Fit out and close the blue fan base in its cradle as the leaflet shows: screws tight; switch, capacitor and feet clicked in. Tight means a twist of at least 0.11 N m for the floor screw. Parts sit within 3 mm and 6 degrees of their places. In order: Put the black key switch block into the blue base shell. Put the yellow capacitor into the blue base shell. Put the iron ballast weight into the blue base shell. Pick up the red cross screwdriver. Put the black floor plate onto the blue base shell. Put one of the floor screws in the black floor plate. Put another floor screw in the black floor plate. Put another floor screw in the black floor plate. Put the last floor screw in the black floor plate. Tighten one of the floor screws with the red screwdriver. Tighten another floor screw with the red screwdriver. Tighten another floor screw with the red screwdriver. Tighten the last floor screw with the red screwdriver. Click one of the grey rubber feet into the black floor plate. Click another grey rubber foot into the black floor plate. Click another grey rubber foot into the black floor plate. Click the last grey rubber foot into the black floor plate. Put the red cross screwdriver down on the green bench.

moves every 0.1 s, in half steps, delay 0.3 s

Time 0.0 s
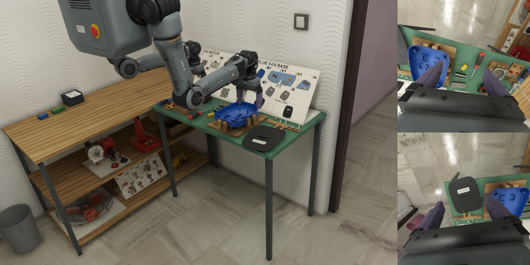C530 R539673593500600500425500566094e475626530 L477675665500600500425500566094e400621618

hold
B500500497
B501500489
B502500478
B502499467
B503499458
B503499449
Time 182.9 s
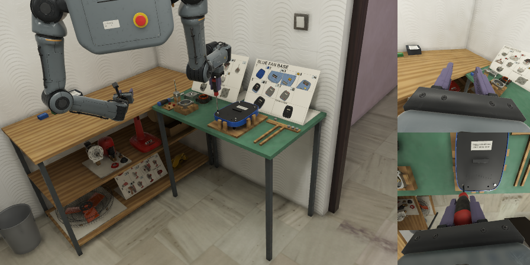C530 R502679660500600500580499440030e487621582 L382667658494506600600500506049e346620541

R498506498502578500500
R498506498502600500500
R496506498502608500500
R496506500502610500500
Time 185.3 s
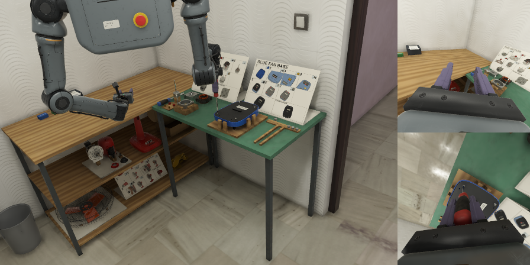C530 R502680661500600500524500597030e491622575 L382667658494506600600500506049e346620541

R500506498500612500500e495498514
R498506498500612500500e494500501
R498506496500612498500e492500497
R498506498500608498500e494500499
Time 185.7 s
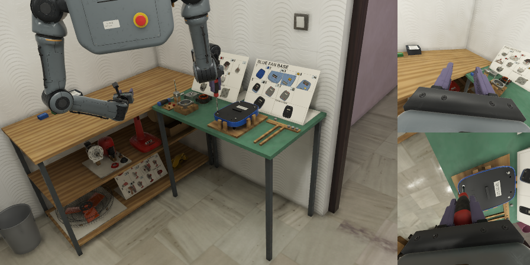C530 R502680661500600500588500547030e492621581 L382667658494506600600500506049e346620541

R498506498500588500500
R498506498500562500500e492500503
R498506498502534500500
R498506498502512500500
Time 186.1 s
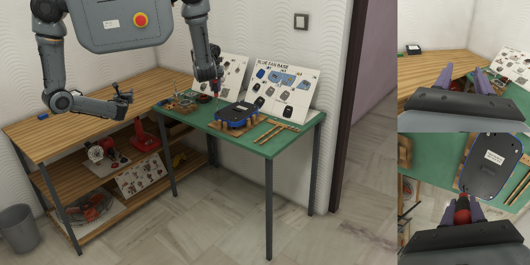C530 R502681661501600500594499466030e492621581 L382667658494506600600500506049e346620541

hold
hold
R498498498
R498490498500496500500
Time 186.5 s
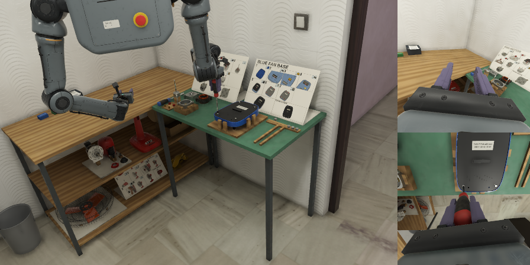C530 R502681661500600499580499441030e492621582 L382667658494506600600500506049e346620541

R498490500500478500500
R500496500500452500500
R500500500500424502500
R500498500500402500500
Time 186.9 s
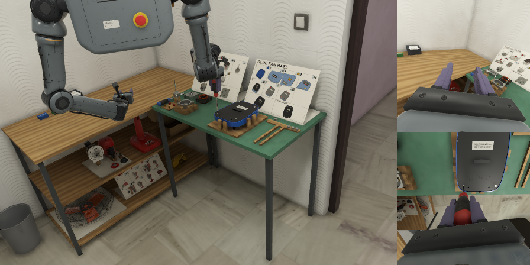C530 R502680660501600500581499442030e493621582 L382667657494506600600500506049e346620541

R500498500500392500500
R500500500500390500500
R500500500502390502500
R500500500502392502500
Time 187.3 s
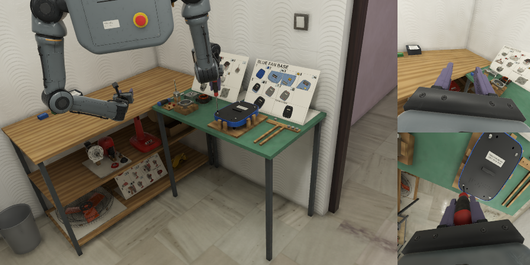C530 R502679660501600499600499492030e493621578 L382667658494506600600500506049e346620541

R500500500500392500500
R500500502500390500500
R502500500500390500500
R500500500500392500500
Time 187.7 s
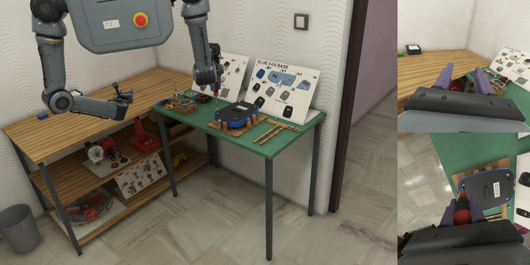C530 R502679660500600500573500569030e491622574 L382667657494506600600500506049e346620541

R500498500500392500500
R500498500500390502500
R500500500500390502500
R500500500500390500500
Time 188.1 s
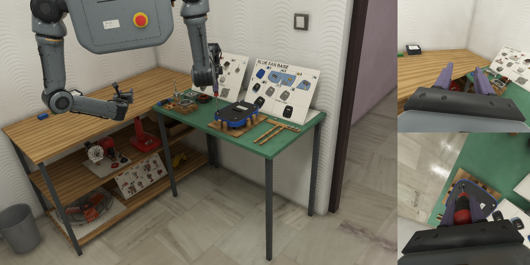C530 R502679660501600500488500599030e490622571 L382667657494506600600500506049e346620541

R500500500500390500500
R500500500500392500500
R500500500500392500500
R500500500500390500500
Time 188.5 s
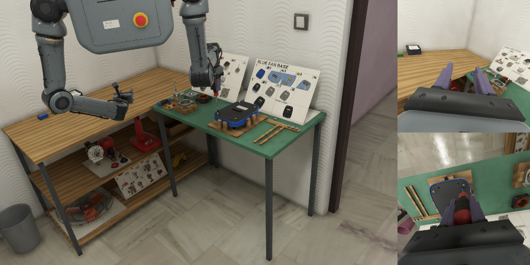C530 R502679660500600500418500557030e488622571 L382667657494506600600500506049e346620541

R500500500500390500500
R500498500500392500500
R500498500500392500500e493498527
R500500502498390500500
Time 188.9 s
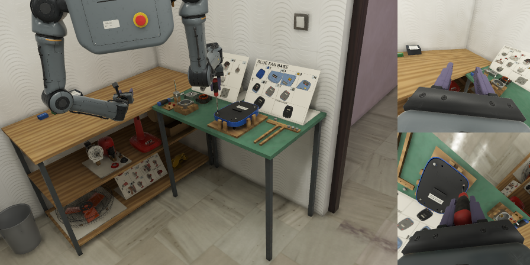C530 R502679660500600500403500477030e487622573 L382667657494506600600500506049e346620541

R500500500498390500500
R500500500498390500500
R500500500500390502500
R502500500500392502500e499496512
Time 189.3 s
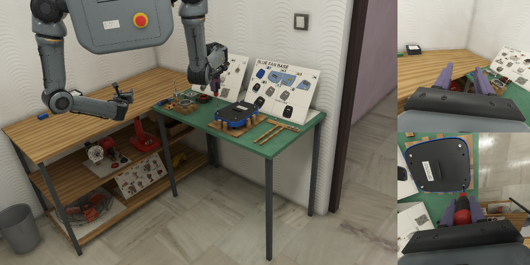C530 R502679660500600500452500412030e486622579 L382667658494506600600500506049e346621541

R500500500500392500500e500500500
R498500498500394498500e502500498
R500498500500412500500e500500498
R502498502500438500500
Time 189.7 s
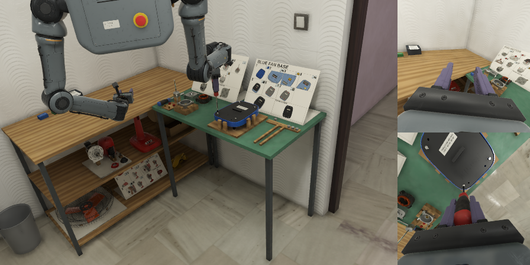C530 R502679660499600499533500405030e486621582 L382667658494506600600500506049e346620541

R500500500500468500500
hold
R500500500500498500500
hold
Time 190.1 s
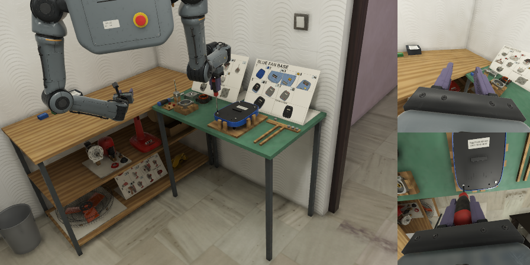C530 R502679660500600500579499439030e487621582 L382667657494506600600500506049e346620541

hold
hold
hold
hold
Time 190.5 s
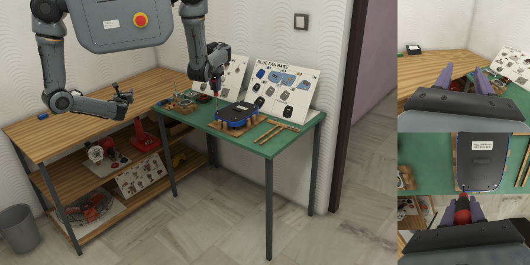C530 R502679660500600500581499441030e487621582 L382667658494506600600500506049e346620541

R500508500
R502514500500504500500
R502510500500524500500
R500506500500550500500
R496506498500578500500
R498506498502602500500
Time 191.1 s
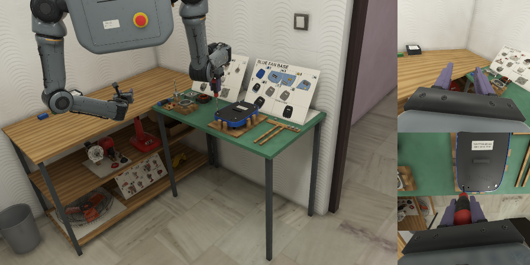C530 R502681660500600500580499440030e489621582 L382667658494506600600500506049e346620541

R496506498502610500500
R498506498502612502500
R498506500502612502500
R498506500502614502500
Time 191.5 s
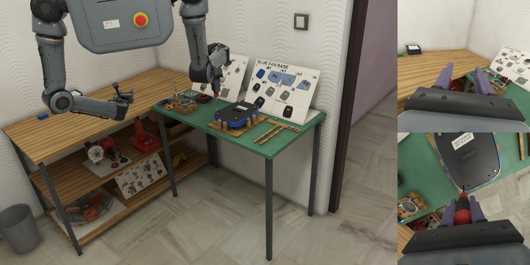C530 R502681660501600499526499404030e488622577 L382667658494506600600500506049e346620541

R498506500502614500500
R498506500502614500500
R500506500502614500500
R500506500502612500500
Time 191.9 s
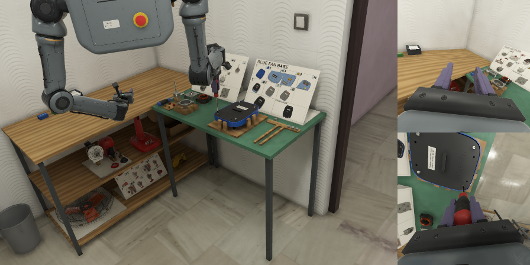C530 R502681660500600499445499416030e488622573 L382667658494506600600500506049e346620541

R500506500502612500500
R500506500502614500500
R500506500502614500500
R500506500502612500500
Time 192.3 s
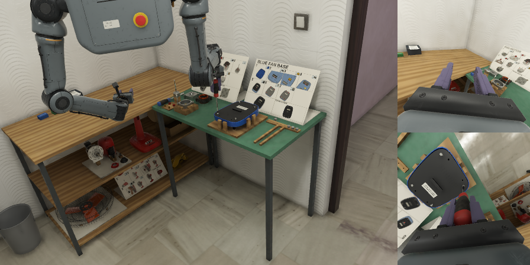C530 R502681660500600499401500486030e488622571 L382667658494506600600500506049e346620541

R500506500502614500500
R500506500500614500500
R500506500500614500500
R500506498500612498500
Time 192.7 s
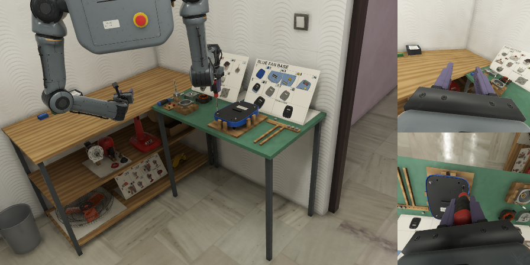C530 R502681660500600500424500565030e489622571 L382667658494506600600500506049e346620541

R500506498502612498500
R500506498502614500500
R500506498500614500500
R500506498500608500500
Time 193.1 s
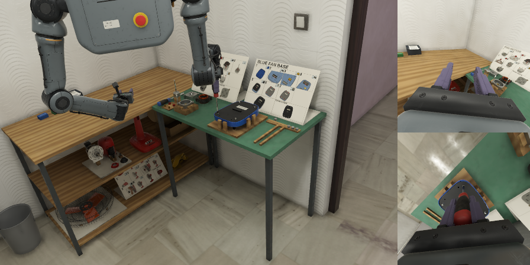C530 R502681660500600500498500600030e490622574 L382667658494506600600500506049e346620541

R500506498500590500500
R500506498500568500500
R500506498500554500500
R498506498500550500500
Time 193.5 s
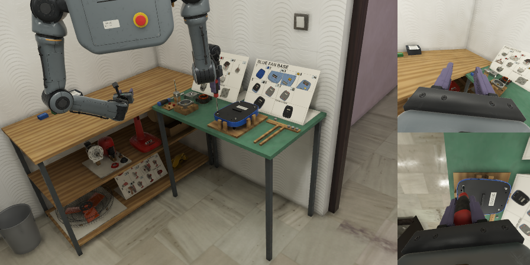C530 R502681660500600500572500570030e491621579 L382667658494506600600500506049e346620541

R498506498500548500500e496502502
R498506498500544500500
R498506496500526500500
Re493500493
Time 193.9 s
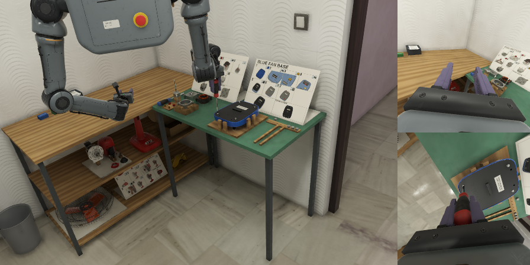C530 R502681661500600500594500535030e491621582 L382667658494506600600500506049e346621541

R500506498500502500500
R498506498
hold
R498506498500504500500
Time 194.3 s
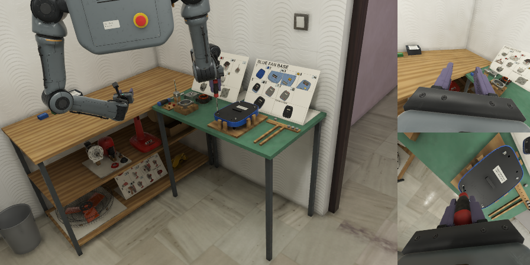C530 R502681660500600500598500520030e491621581 L382667658494506600600500506049e346621541

R498506496500518500500
R498506496500534500500e494500497
R498506498500542500500e495502493
R498506498500544500500
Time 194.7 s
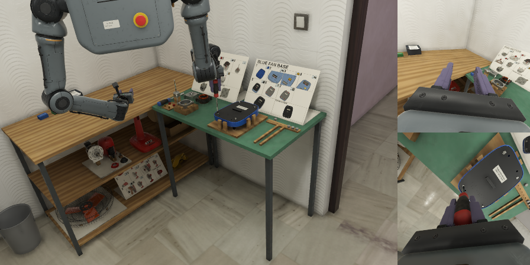C530 R502681661501600500599499516030e491621581 L382667658494506600600500506049e346620541

R498506498500544500500e494500499
R498506496500544502500
R498506496500544502500e492500497
R498506498498540500500
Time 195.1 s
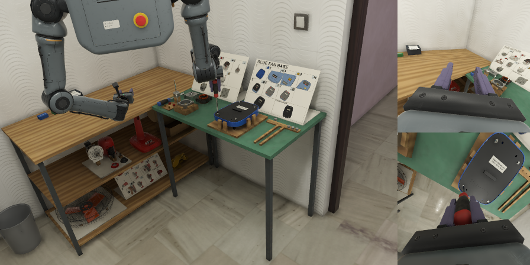C530 R502681660501600500599499485030e491621581 L382667658494506600600500506049e346621541

R498506498500524500500
R498506496500510500500
hold
hold
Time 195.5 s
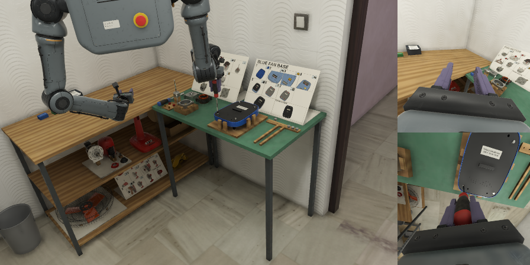C530 R502681660501600500591499459030e491621581 L382667658494506600600500506049e346621541

R498498498
R498490498498496502500
R498490500498478502500
R500496500500456500500
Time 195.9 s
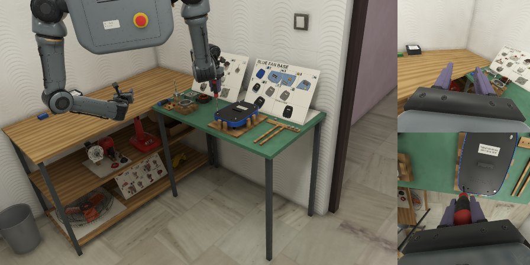C530 R502681660501600500589500455030e491621581 L382667658494506600600500506049e346621541

R498500500500428500500
R500498500500408500500
R502498500500400500500
R500500500502398502500
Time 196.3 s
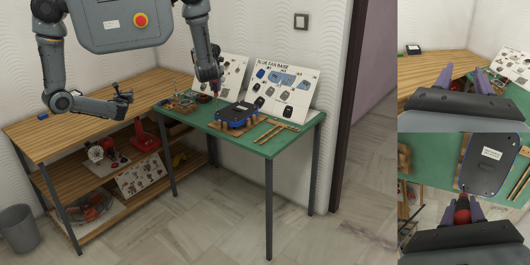C530 R502680660501600500598499478030e493622579 L382667658494506600600500506049e346621541

R500500500502398502500
R500500500500398500500
R500500500500396500500
R500498502500396500500
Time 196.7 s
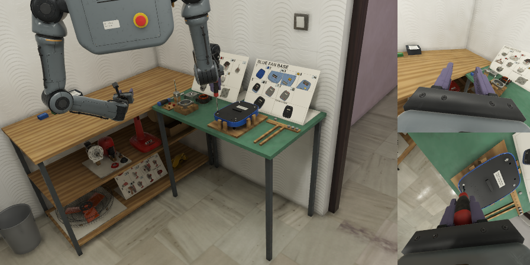C530 R502680660500600500585500552030e491622574 L382667657494506600600500506049e346621541

R500500500500398500500
R500500500500398500500
R500500500500398502500
R500500500500398502500
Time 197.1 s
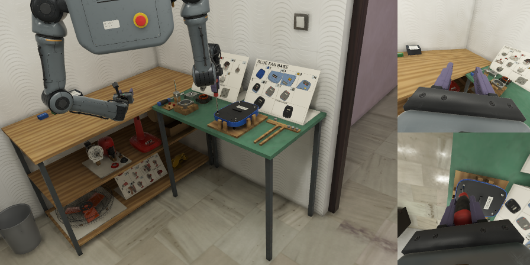C530 R502680660501600500523500597030e491623572 L382667657494506600600500506049e346621541

R500498500500398500500
R500498500500402500500
R500500500500420500500
R500500500500442500500
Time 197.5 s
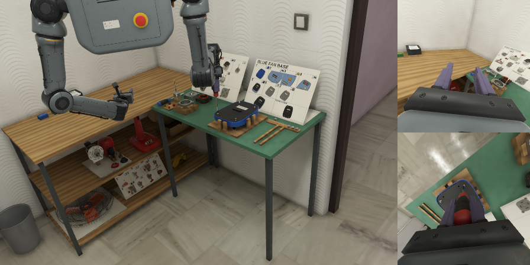C530 R502680660500600500448500585030e489623570 L382667658494506600600500506049e346621541

R500500500500470500500
hold
hold
R502500500500500500500
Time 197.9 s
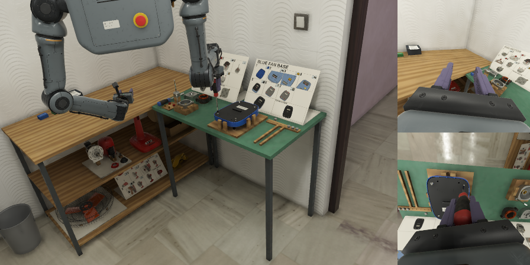C530 R502680660500600500411500546030e488623570 L382667657494506600600500506049e346621541

hold
hold
hold
hold
hold
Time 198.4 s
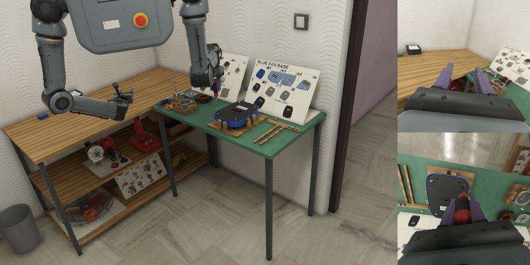C530 R502680660500600500411500545030e488623570 L382667658494506600600500506049e346621541

R498500500
R496500502
R498506502
R500514500500502500500
R500510500500520500500
R500506500500538502500
R498506500502544500500
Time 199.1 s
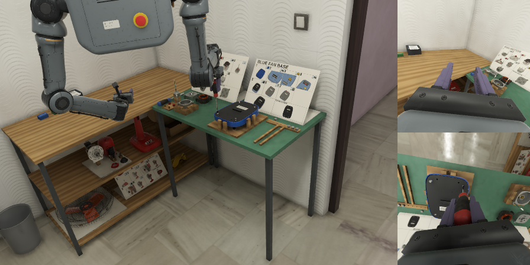C530 R501681660500600500411500545030e488623571 L382667658494506600600500506049e346621541

R498506498502546500500
R500506498502548500500
R500506500502548500500
R500500500500486500500
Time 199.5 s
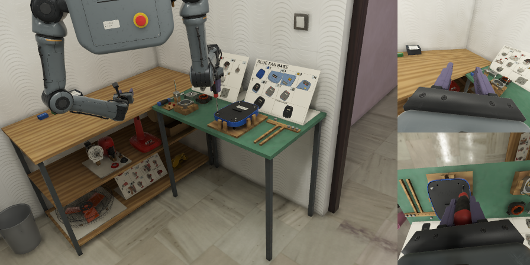C530 R501681660500600500428500569030e489623571 L382667658494506600600500506049e346621541

hold
hold
hold
hold
